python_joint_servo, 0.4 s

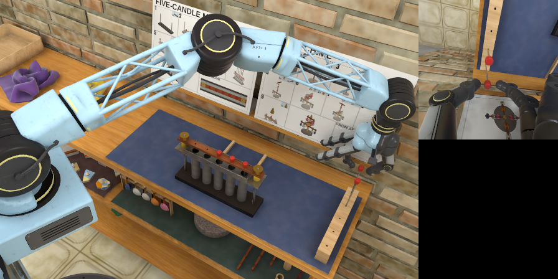R joints -1 75 -58 55 -115 -75 12, 919 -301 189, 6 10 -99, -50 86 5, 31, tips 0 -28 175, 30 122 159, 0 26 178, -30 122 159. Torso joints 593. Camera 79 -702 1078, 42 58 -70, 82 -57 1
arm.servo_j([-0.013, 1.311, -1.009, 0.968, -1.999, -1.308, 0.211])
arm.gripper.move(0.031)
arm.move_thumb(0.000, -0.028, 0.175)
arm.move_index(0.030, 0.122, 0.159)
arm.move_middle(0.000, 0.026, 0.178)
arm.move_ring(-0.030, 0.122, 0.159)
torso.move(0.593)

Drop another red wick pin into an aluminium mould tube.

arm.servo_j([-0.012, 1.311, -1.009, 0.967, -1.998, -1.308, 0.212])
arm.gripper.move(0.024)
arm.move_thumb(0.000, -0.024, 0.176)
arm.move_index(0.030, 0.124, 0.157)
arm.move_middle(0.000, 0.022, 0.179)
arm.move_ring(-0.030, 0.125, 0.157)
